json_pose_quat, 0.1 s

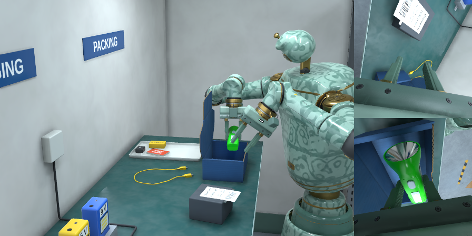R 400 -38 134, 8 26 -96, -94 35 1, 40. L 476 270 208, 56 -14 -82, 79 -21 58, 45. Base. Camera 928 1571 670, -17 -95 -26, -98 19 -2
{"right": {"position": [0.400, -0.038, 0.134], "rotation": [0.108, -0.564, 0.815, 0.084], "gripper": 0.040}, "left": {"position": [0.476, 0.270, 0.208], "rotation": [0.238, 0.754, 0.582, 0.188], "gripper": 0.045}, "base": [0.000, 0.000, 0.000]}

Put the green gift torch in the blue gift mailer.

{"right": {"position": [0.409, -0.012, 0.128], "rotation": [0.148, -0.543, 0.821, 0.098], "gripper": 0.033}, "left": {"position": [0.475, 0.270, 0.208]}}
